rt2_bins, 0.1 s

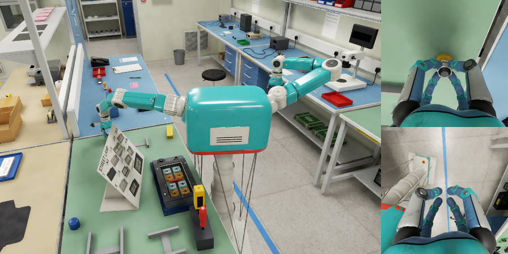R 300 -342 310, 0 0 -100, -56 -83 0, 17, tips 0 -15 123, 16 0 123, 0 15 123, -15 0 123. L 339 743 33, -1 0 -100, 41 91 0, 23, tips 0 18 123, 16 0 121, 0 -19 122, -18 0 122. Base. Camera -1255 206 1071, 85 -1 -53, -3 -100 -3

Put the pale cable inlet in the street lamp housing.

0 128 128 128 128 128 128 221 128 128 128 128 128 128 128 128 128 128 128 128 128 128 130 128 128 128 237 128 128 128 127 128 128 128 128 128 128 128 128 128 128 128
